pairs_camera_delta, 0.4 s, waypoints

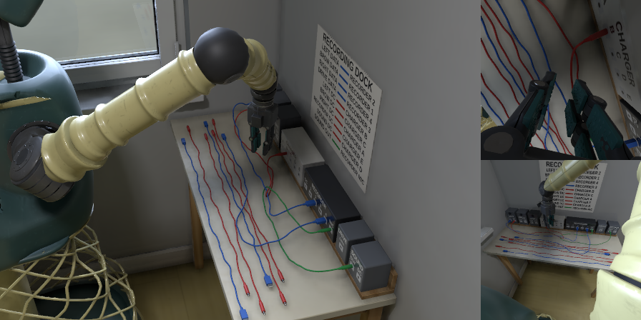R 67 -46 1794, 0 81 58, 91 25 -34, 25. Base. Camera 1904, 0 -81 -59

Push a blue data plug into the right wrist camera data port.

position x=-77 y=-85 z=+120 rotation rx=+0.4 ry=-22.3 rz=-16.0 | base forward=+0 left=+0 turn_left=+0.0
